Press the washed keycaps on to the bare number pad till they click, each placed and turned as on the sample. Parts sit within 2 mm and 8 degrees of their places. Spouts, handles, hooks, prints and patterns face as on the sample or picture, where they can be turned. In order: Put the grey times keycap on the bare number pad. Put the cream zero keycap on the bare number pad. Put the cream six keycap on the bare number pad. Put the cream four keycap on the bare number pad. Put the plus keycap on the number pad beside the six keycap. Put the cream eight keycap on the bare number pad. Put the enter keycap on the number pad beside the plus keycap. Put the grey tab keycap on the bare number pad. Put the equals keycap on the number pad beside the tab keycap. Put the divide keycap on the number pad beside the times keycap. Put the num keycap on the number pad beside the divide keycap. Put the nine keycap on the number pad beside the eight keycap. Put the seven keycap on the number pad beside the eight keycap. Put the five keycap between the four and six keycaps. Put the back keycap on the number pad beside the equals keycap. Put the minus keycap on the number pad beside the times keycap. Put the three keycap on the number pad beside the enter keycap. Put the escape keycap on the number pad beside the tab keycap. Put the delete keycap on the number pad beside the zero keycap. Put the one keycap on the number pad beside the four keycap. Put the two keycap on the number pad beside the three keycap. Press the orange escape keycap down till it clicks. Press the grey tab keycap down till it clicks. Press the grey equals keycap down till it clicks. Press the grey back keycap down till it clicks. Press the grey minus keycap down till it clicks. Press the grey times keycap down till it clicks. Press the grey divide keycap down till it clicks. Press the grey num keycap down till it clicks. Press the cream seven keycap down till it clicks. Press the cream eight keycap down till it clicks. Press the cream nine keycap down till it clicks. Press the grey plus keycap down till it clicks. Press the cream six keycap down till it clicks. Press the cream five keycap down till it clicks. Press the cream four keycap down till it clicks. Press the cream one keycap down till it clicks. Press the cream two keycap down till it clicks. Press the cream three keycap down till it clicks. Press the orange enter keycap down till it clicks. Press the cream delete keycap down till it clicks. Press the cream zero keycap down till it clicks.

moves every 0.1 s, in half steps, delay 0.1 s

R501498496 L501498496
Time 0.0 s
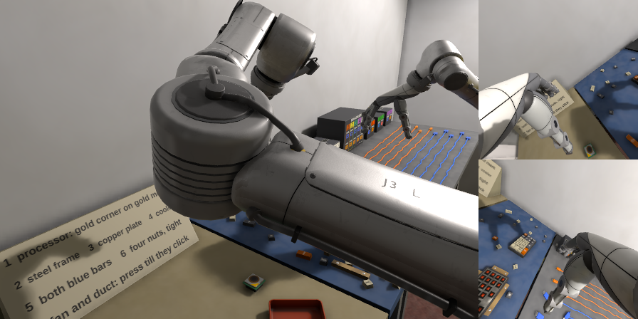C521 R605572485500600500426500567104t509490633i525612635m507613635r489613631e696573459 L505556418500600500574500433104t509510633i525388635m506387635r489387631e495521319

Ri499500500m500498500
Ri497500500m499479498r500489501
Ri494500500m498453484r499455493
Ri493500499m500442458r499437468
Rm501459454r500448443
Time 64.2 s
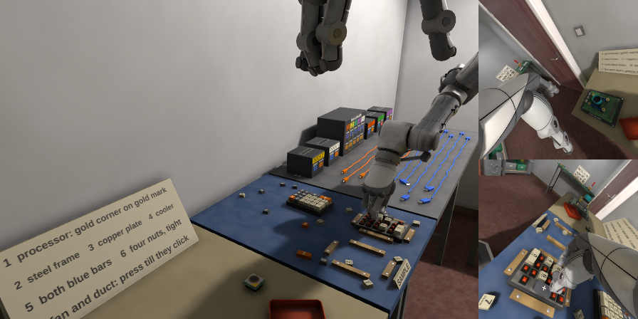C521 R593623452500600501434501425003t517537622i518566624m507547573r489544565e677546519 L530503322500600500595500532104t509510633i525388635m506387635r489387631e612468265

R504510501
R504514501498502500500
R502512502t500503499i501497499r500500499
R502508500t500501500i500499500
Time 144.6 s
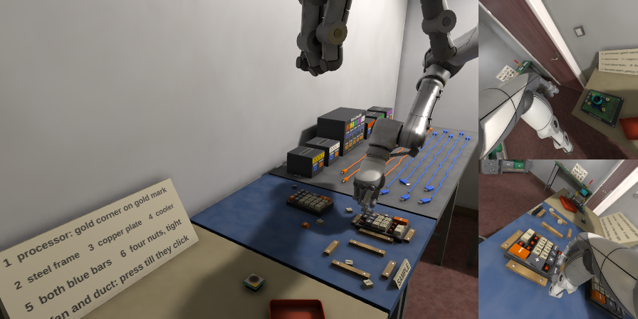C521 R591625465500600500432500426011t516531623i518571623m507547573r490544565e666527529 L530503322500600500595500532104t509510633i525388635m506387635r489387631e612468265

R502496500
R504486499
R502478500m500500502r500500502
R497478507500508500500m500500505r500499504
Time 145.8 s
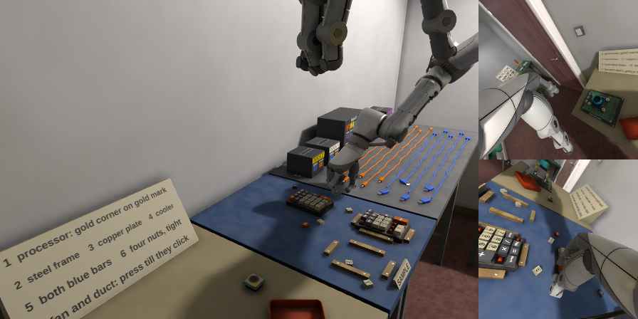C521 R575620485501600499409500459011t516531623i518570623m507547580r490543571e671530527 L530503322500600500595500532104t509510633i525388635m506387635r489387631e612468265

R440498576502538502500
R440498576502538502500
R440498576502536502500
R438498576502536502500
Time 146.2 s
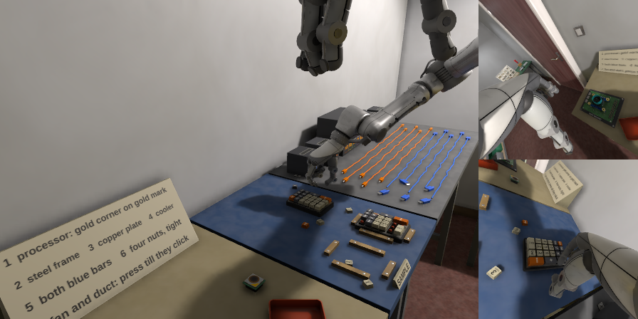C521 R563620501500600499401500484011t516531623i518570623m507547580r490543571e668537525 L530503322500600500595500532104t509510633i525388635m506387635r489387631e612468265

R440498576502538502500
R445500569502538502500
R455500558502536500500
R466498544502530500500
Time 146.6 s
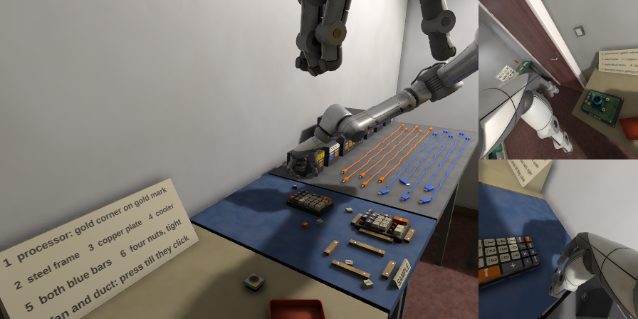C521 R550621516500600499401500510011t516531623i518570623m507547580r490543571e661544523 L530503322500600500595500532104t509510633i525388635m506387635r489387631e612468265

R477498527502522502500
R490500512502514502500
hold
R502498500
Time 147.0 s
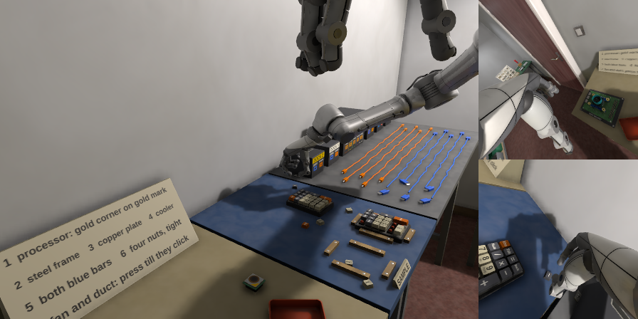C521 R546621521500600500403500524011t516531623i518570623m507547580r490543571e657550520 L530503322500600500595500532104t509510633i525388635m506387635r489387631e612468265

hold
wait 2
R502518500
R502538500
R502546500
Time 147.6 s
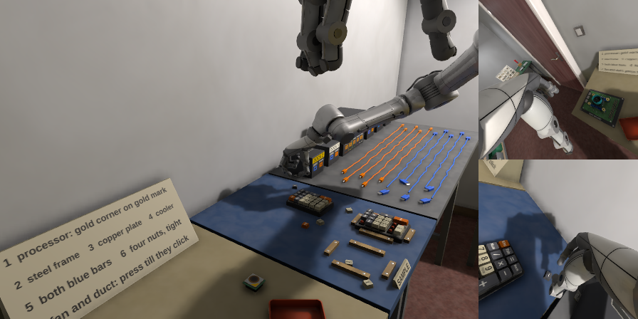C521 R546622522500600500403500524011t516531623i518570623m507547580r490543571e657551519 L530503322500600500595500532104t509510633i525388635m506387635r489387631e612468265

R502538500
R504528499
R502516500
hold
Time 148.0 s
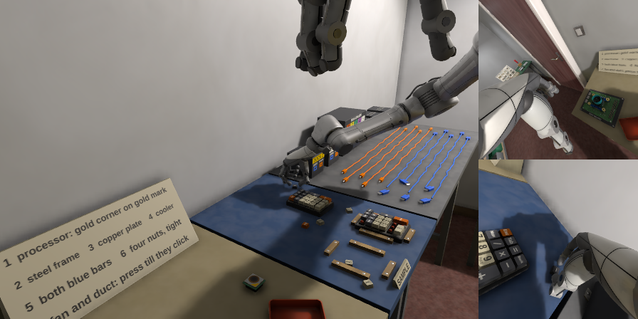C521 R546631522500600500403500524011t516531623i518570623m507547580r490543571e656556516 L530503322500600500595500532104t509510633i525388635m506387635r489387631e612468265

hold
hold
Rt501504499i500497500
Rt501506500i500496501
Ri501495500
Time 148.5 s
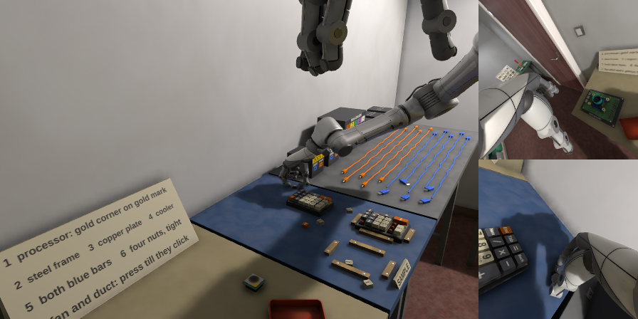C521 R546632522500600500403500524010t517532623i518569623m507547580r490543571e656557515 L530503322500600500595500532104t509510633i525388635m506387635r489387631e612468265

Rt501505500i501495500
Rt501502500i501494500
Rt500503499i500497499r500500499
Rt500504499i500497498m500500497r500500497
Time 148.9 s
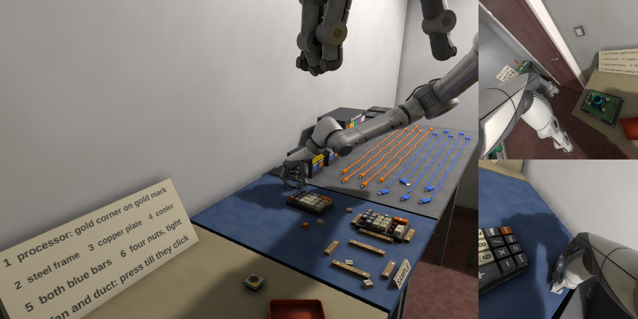C521 R546632522500600500403500524003t517537623i519565625m507547580r490543571e656557515 L530503322500600500595500532104t509510633i525388635m506387635r489387631e612468265

Rt500505498
R502494498t501506498i501496498m500500496r500500497
R502484498m500500497r500500497
R507470494500494500500
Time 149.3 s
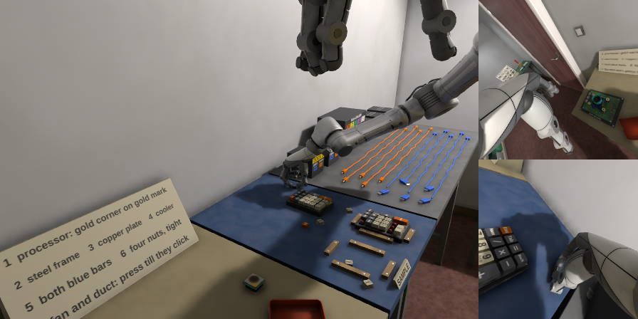C521 R546631522500600500403500524003t517537622i519565624m507547577r490543568e656557515 L530503322500600500595500532104t509510633i525388635m506387635r489387631e612468265

R514456487500486500500m500501498r500501498
R525454472500478500500
R539460453500470500500
R554470438500464500500
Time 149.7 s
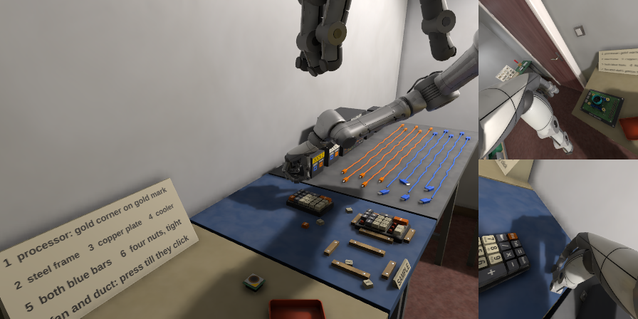C521 R548624519500600500401500516003t518538622i519565624m507548574r490544565e658550520 L530503322500600500595500532104t509510633i525388635m506387635r489387631e612468265

R564480425500462500500
R569490418498462500500
R571496418498462498500
R571498418498462498500
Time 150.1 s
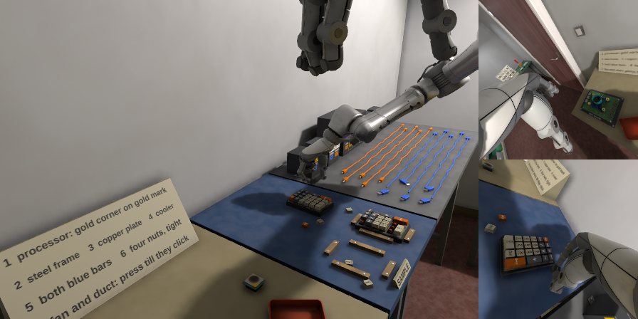C521 R560620505500600501401500490003t518538622i519565624m507548573r490544565e667541524 L531503322500600500595500532104t509510633i525388635m506387635r489387631e612468265

R570500416498462498500
R570500416498462500500
R571500418500462500500
R571500418500462500500
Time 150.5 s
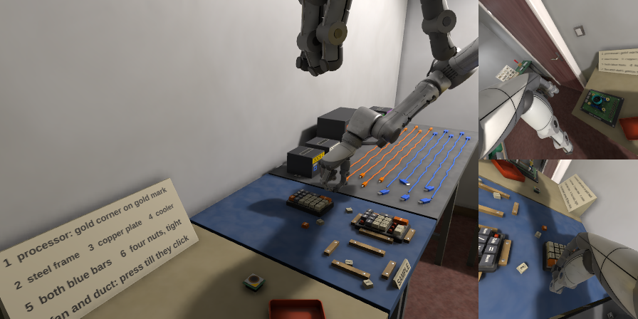C521 R574620488500600501407500464003t518538622i519565624m507548573r490544565e673534526 L530503322500600500595500532104t509510633i525388635m506387635r489387631e612468265

R570504416498462498500
R567506421498462498500
R561508430498462498500
R549508443498464498500
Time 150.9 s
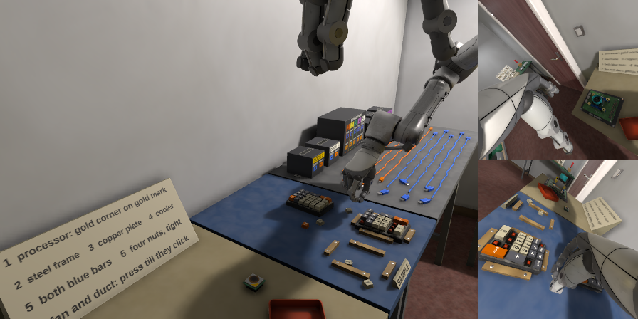C521 R588621472500600501419500441003t518538622i519565624m507548573r490544565e674530527 L531503322500600500595500532104t509510633i525388635m506387635r489387631e612468265

R534508458498470498500
R520506477500482500500
R510502490500492500500
hold
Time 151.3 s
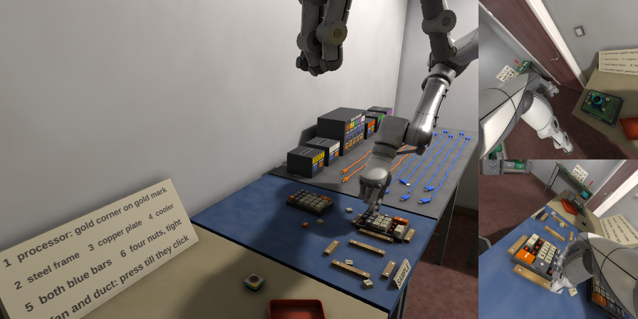C521 R595622463500600501433500426003t518538622i519565624m507548573r490544565e669527529 L530503322500600500595500532104t509510633i525388635m506387635r489387631e612468265

hold
hold
R500504498
R499508496498502500500t501504499i500497499m500500499
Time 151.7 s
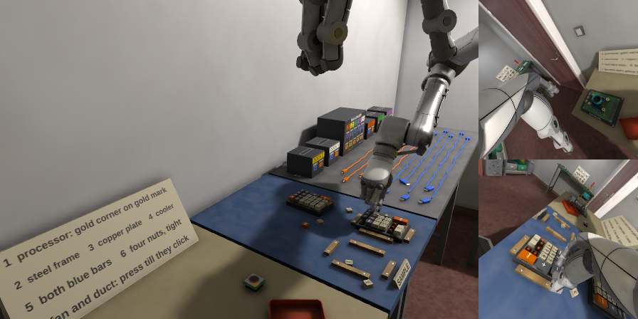C521 R595623462500600500434500425003t518538622i519565624m507548573r490544565e669527529 L531503322500600500595500532104t509510633i525388635m506387635r489387631e612468265

R499508496t500501500i500499500m500500499
R502504498500502500500t500499500i500501500m500500501
R502502500m500500501
Rt500499500i500501500
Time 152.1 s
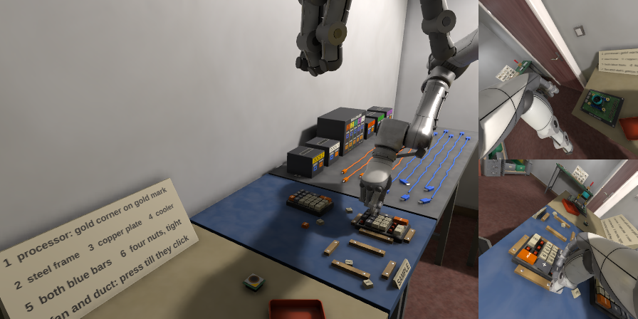C521 R595624462500600500433500426004t517537623i519566624m507548573r490544565e669529528 L530503322500600500595500532104t509510633i525388635m506387635r489387631e612468265

Rt500499500i500501500
Rt500497500i500504500
Rt499496500i499505500
Ri499506500
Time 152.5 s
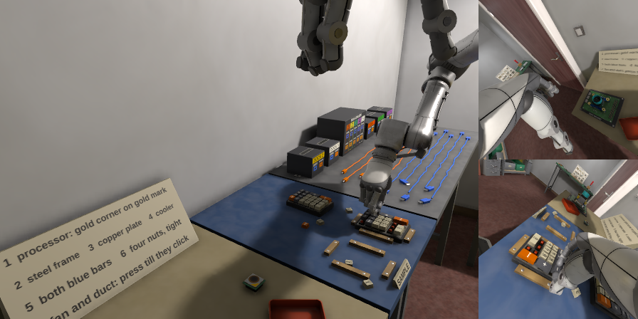C521 R595625462500600500433500426006t517535623i519567624m507548574r490544565e669529528 L530503322500600500595500532104t509510633i525388635m506387635r489387631e612468265

hold
hold
hold
hold
Ri500500501
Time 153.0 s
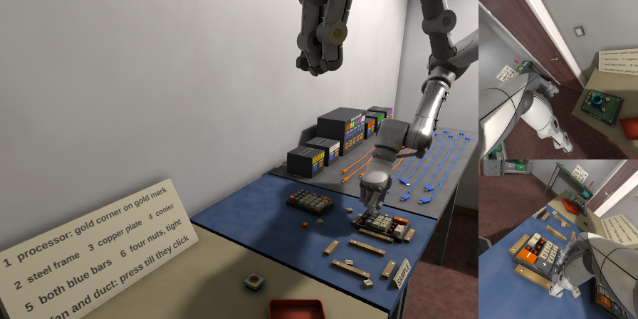C521 R595625462500600500433500426012t517532623i518573624m507548574r490544565e669529528 L530503322500600500595500532104t509510633i525388635m506387635r489387631e612468265

Ri500499501
R502492498
R502482498
R502478500i500498500m500500502r500500502
R504482499i500498499m500499504r500499504
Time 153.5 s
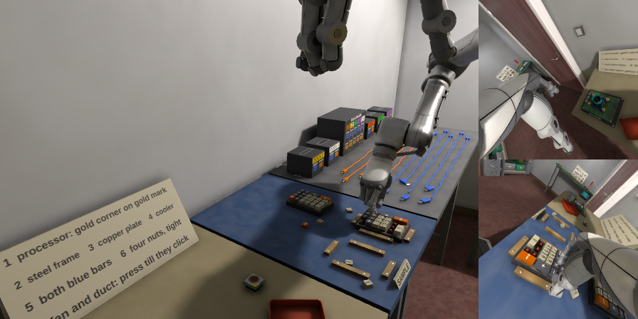C521 R595622462500600500433500426012t517532623i518572624m507548574r490544565e669528528 L530503322500600500595500532104t509510633i525388635m506387635r489387631e612468265

R504488499m500499505r500499505
hold
Rm500500502r500500502
hold
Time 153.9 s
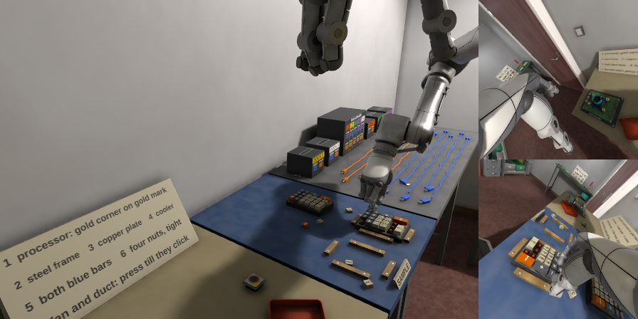C521 R595621462500600500433500426010t517532623i518570624m507547579r490543571e669526529 L530503322500600500595500532104t509510633i525388635m506387635r489387631e612468265

Rm500501501
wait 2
Re514520491
Re537538480
Re549552471
Re552558465
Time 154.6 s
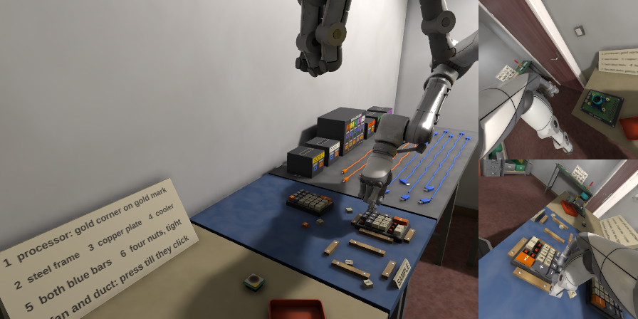C521 R595621462500600500433500426011t517532623i518570624m507547580r490544571e673529527 L530503322500600500595500532104t509510633i525388635m506387635r489387631e612468265

Re552566456
Re552572446
Re538556455
hold
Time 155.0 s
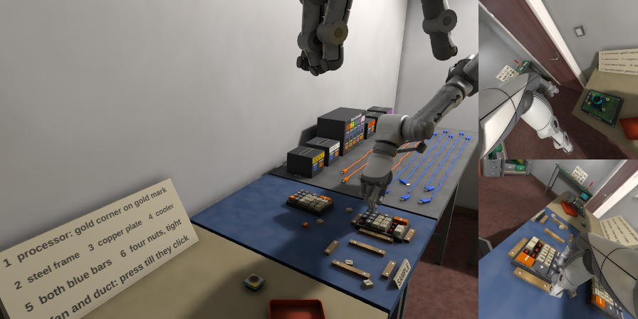C521 R595621462500600500433500426011t517532623i518570624m507547580r490544571e684542519 L531503322500600500595500532104t509510633i525388635m506387635r489387631e612468265

hold
hold
R498498502502492500500
R497496505502484500500
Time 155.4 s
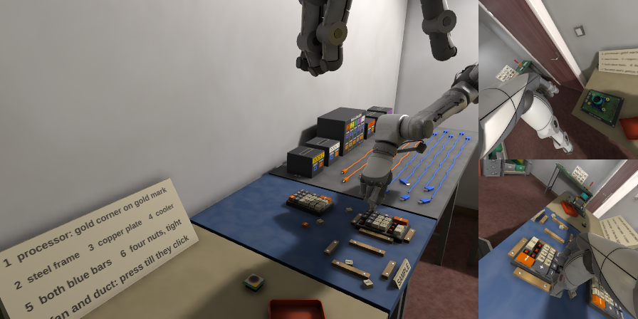C521 R595621462500600500433500426011t517532623i518570624m507547580r490544571e687545516 L530503322500600500595500532104t509510633i525388635m506387635r489387631e612468265

R490496510500474500500
R485496515500468500500
R478496523500466500500e410436549
R475496526500466500500e406438540
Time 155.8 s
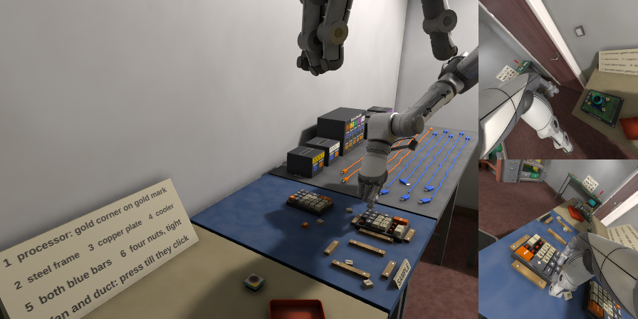C521 R593620464500600501446501416011t517532623i518570624m507547580r490544571e676537524 L531503322500600500595500532104t509510633i525388635m506387635r489387631e612468265

R473496528500466500500e405440532
R473496526500466500500
R475498526500466500500
R475500526500466500500
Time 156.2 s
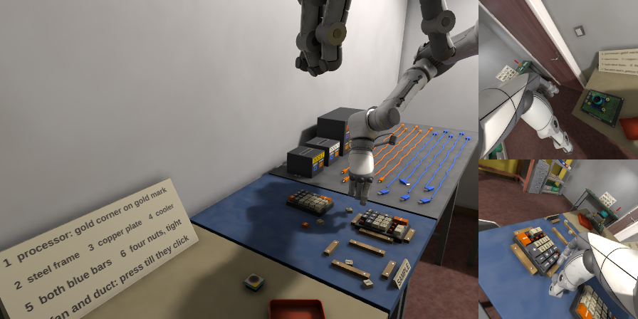C521 R587620470500600501469501405011t517532623i518570624m507547580r490544571e658524531 L530503322500600500595500532104t509510633i525388635m506387635r489387631e612468265

R478500523500466498500
R480498521500466498500
R487498515500470500500
R492500510500478500500
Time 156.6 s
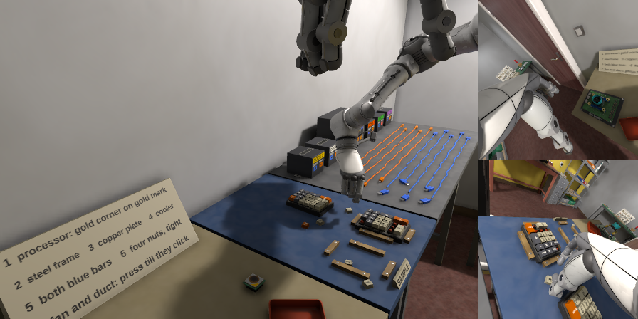C521 R582621475500600500493500400011t517532623i518570624m507547580r490544571e647522531 L530503322500600500595500532104t509510633i525388635m506387635r489387631e612468265

R496500503500488500500
R502498500
hold
hold
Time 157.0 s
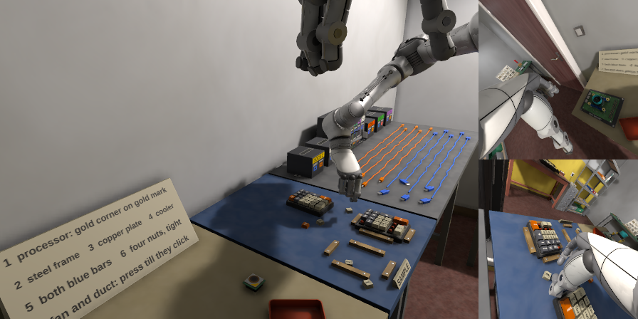C521 R580621476500600500503500400011t517532623i518570624m507547580r490544571e644524531 L530503322500600500595500532104t509510633i525388635m506387635r489387631e612468265

R502520500502502500500
R502540500502504500500
R504546497
R502538500
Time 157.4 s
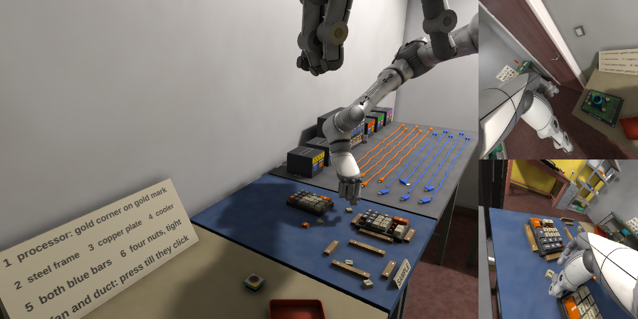C521 R580625476500600501502501400011t517532623i518570624m507547580r490544571e644527530 L531503322500600500595500532104t509510633i525388635m506387635r489387631e612468265

R504526499
R502516500
hold
hold
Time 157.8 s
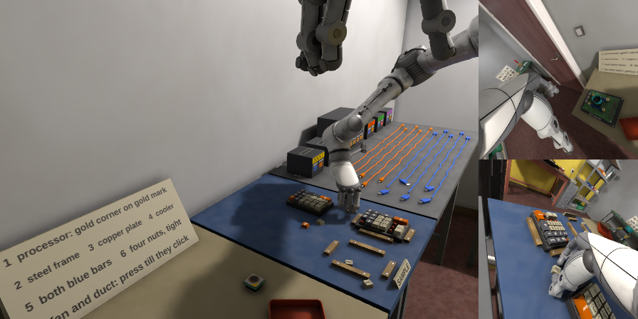C521 R580631476500600501501501400011t517532623i518570624m507547580r490544571e644532528 L530503322500600500595500532104t509510633i525388635m506387635r489387631e612468265

hold
Rt501505499i500497500
Rt501506499i500495500
Rt501506500
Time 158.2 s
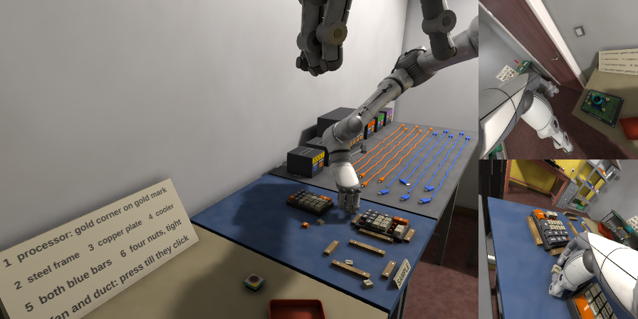C521 R580632476500600501501501400008t517534622i518569624m507547580r490544571e644532528 L530503322500600500595500532104t509510633i525388635m506387635r489387631e612468265

Rt501504500i501495500
Rt500501500i500499500
Rt500502499i501496498m500500498r500500498
R504494499m500500496r500500497
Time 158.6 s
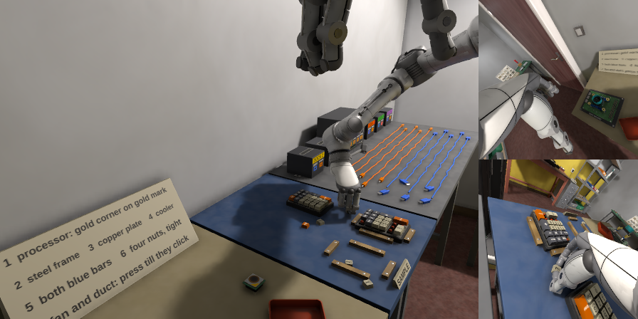C521 R580632476500600501501501400004t517537622i518566624m507547580r490544571e644532528 L530503322500600500595500532104t509510633i525388635m506387635r489387631e612468265

R504484497t500504499i500495499r500500497
R507470492500494500500i500496499m500500497r500500497
R513458485500486500500m500500497r500501497
R524456470500476500500m500500497
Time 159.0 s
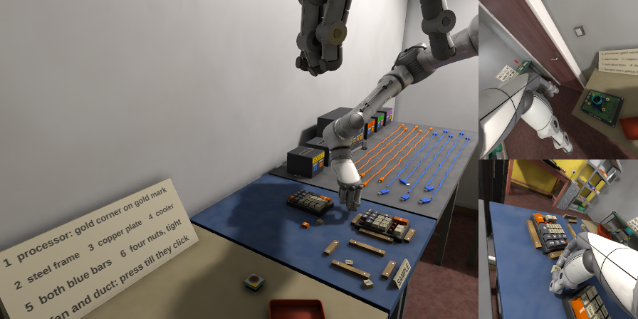C521 R581628476500600501504501400003t517537623i518565624m507547575r490544567e644530529 L530503322500600500595500532104t509510633i525388635m506387635r489387631e612468265

R541462451500468500500
R558474433500462500500
R569484420500458498500
R571496418498458498500
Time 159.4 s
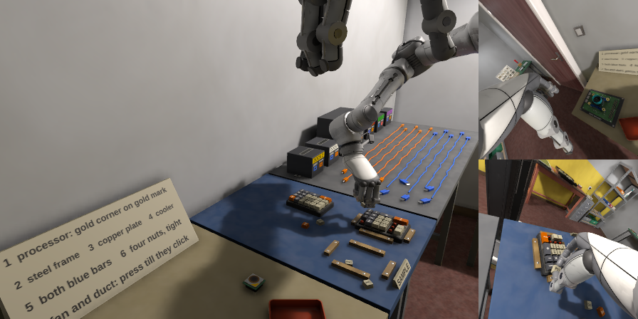C521 R590621465500600501528501404003t517537623i518565624m507547573r490545565e641525530 L530503322500600500595500532104t509510633i525388635m506387635r489387631e612468265

R564502425498460498500
R553506440500460500500
R538506457500458500500
R523504473500452498500
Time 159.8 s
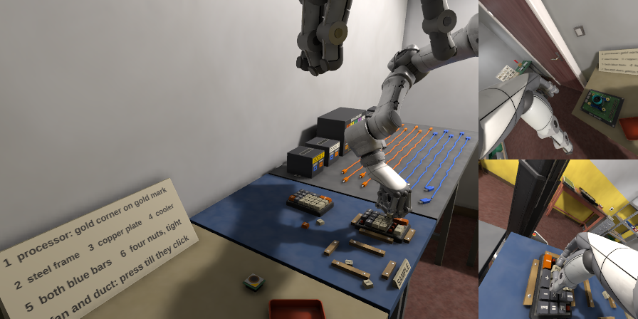C521 R602622451500600501555501416003t517537623i518565624m507547573r490545565e638531528 L531503322500600500595500532104t509510633i525388635m506387635r489387631e612468265

R510502488500438498500
R502500498500424498500
R500498500500416498500
R502498500500412498500
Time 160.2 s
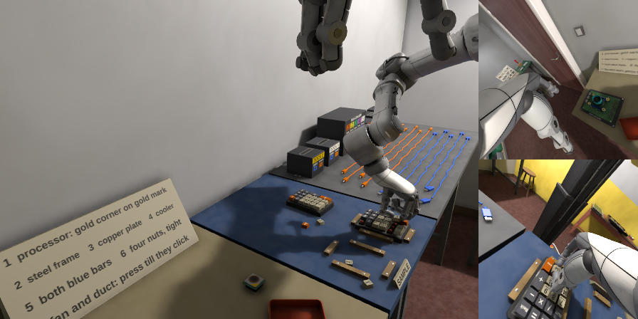C521 R604623449500600500587500450003t517537623i518565624m507547573r490545565e627537523 L530503322500600500595500532104t509510633i525388635m506387635r489387631e612468265

R502498498500410500500
R502498500502408500500
R502498500502408500500
R502498498502408500500e442522457
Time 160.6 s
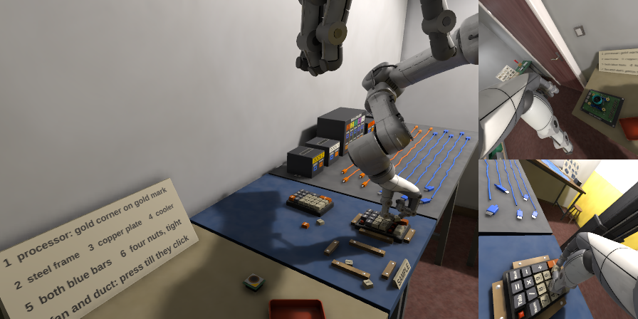C521 R604623449500600500599500513003t517537623i518565624m507547573r490545565e614542516 L530503322500600500595500532104t509510633i525388635m506387635r489387631e612468265

R502498498502410500500e432504457
R502498500502420500500e425486463
R502498500502440500500e436482468
R502498500502464500500
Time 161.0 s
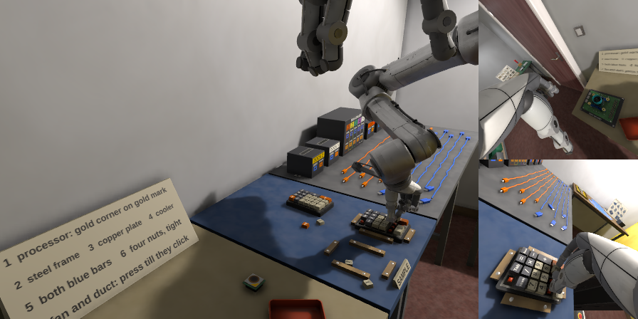C521 R604623449500600500574500567003t517537623i518565624m507547573r490545565e601543508 L530503322500600500595500532104t509510633i525388635m506387635r489387631e612468265

R504498499500484500500
R504498499
hold
hold
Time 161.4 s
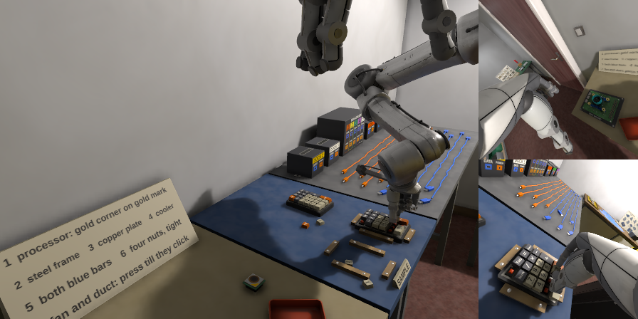C521 R604623449500600500566500575003t517537623i518565624m507547573r490545565e597542506 L531503322500600500595500532104t509510633i525388635m506387635r489387631e612468265

R502502500500502498500
R502506500500504498500i500498499
R504508499t500501500i500499500
R504506499t500499500i500501500
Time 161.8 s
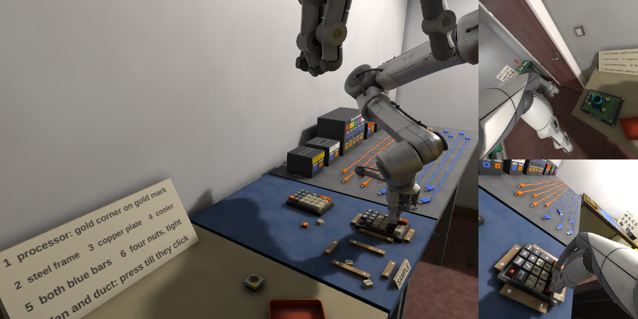C521 R604624449501600500568499574003t517537623i518565624m507547573r490545565e597542506 L530503322500600500595500532104t509510633i525388635m506387635r489387631e612468265

R504504499
Rt500499500
Rt500499500i500501500
Rt499497500i499503500
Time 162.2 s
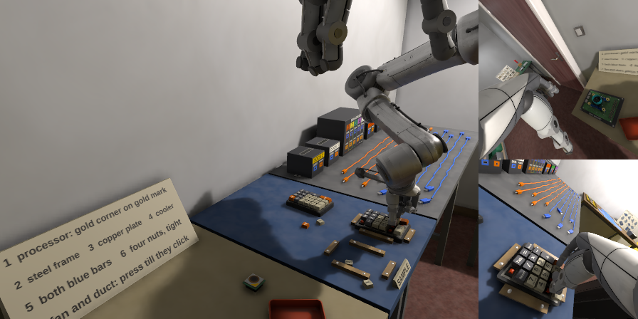C521 R604625449501600500568499574005t517536623i518566624m507547573r490545565e598543506 L530503322500600500595500532104t509510633i525388635m506387635r489387631e612468265

Rt499496500i499505500
Ri500503500
Ri500502500
hold
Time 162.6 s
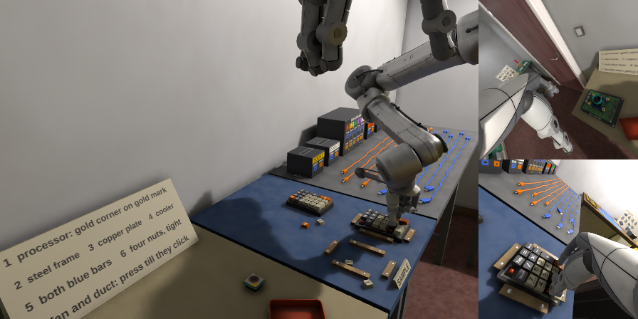C521 R604625449501600500568499574011t517532623i518570624m507547573r490545565e598543506 L530503322500600500595500532104t509510633i525388635m506387635r489387631e612468265

R502496500
R502486500500500502500
R500478500m500500502r500500501
R492478500i500499500m500500504r500499504
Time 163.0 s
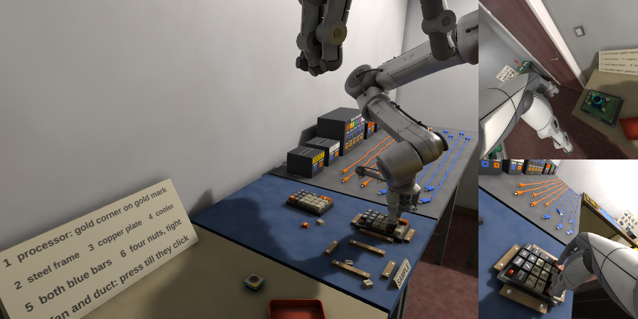C521 R604623449500600500568500574011t517532623i518570624m507547573r490545565e598542506 L530503322500600500595500532104t509510633i525388635m506387635r489387631e612468265

R476484503500498500500m500500505r500499505
R450490506500496500500m500500505
R428494509500496500500r500500502e461466490
R407494513500496500500e452456484
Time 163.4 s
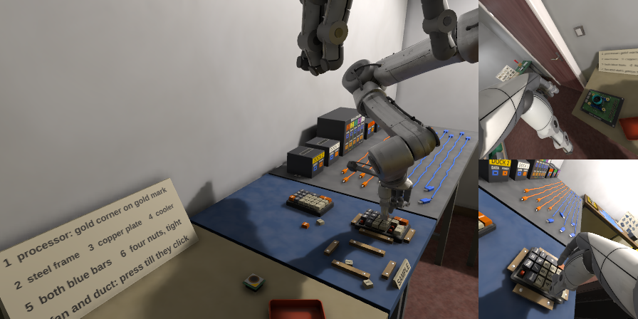C521 R596620450500600500566500575011t517532623i518570624m507547579r490544570e595539506 L531503322500600500595500532104t509510633i525388635m506387635r489387631e612468265

R393494516500496502500r500500501e456460483
R387496515500496502500
R389498515
R391496517500496500500
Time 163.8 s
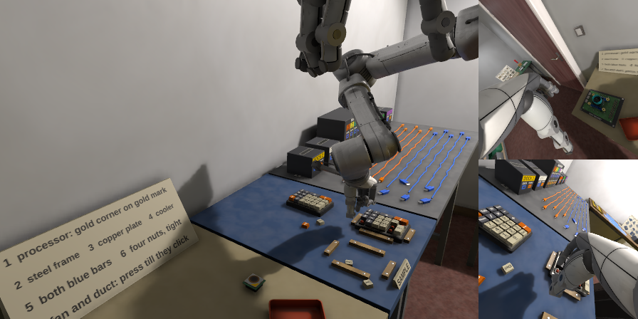C521 R574620453500600500564500576011t517532623i518570624m507547580r490544571e587531503 L530503322500600500595500532104t509510633i525388635m506387635r489387631e612468265

R393498516500496502500e459478468
R401500514500494502500e458480464
R413498512
R438500509500496502500
